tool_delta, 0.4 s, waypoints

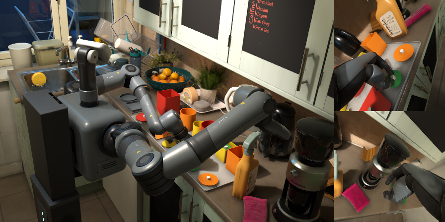R 352 611 938, 0 100 0, 100 0 4, 8, tips 17 29 123, 25 63 125, 6 44 75, -13 41 66. L 144 887 1263, 0 100 0, -100 0 9, 0, tips 15 -34 123, 24 -58 125, 6 -44 70, -13 -41 62. Base. Camera 1826, 2 45 89, 100 -4 0

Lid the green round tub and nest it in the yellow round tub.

R500500500500500500499t500500500i500500500m500501500r500500499 L498501483t503487496i499512495m500500496r500499496 B500500500
